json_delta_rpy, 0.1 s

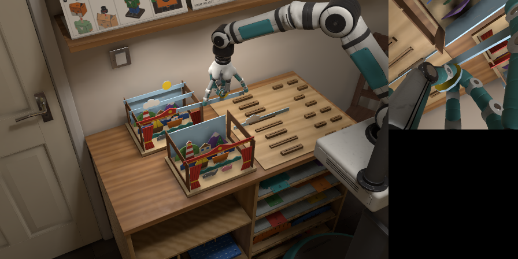R 575 344 273, 4 0 -100, 100 -1 4, 1, tips 0 -7 146, 89 -29 145, 7 8 147, -6 7 149, -93 -30 143. Base. Camera -556 977 1213, 69 -31 -66, -44 -90 -3

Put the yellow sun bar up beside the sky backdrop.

{"arm": {"position": {"x": -4.6, "y": 17.0, "z": -9.1}, "grip": 0.00, "little": {"little_x": 1.2, "little_y": 0.2, "little_z": 0.7}}}
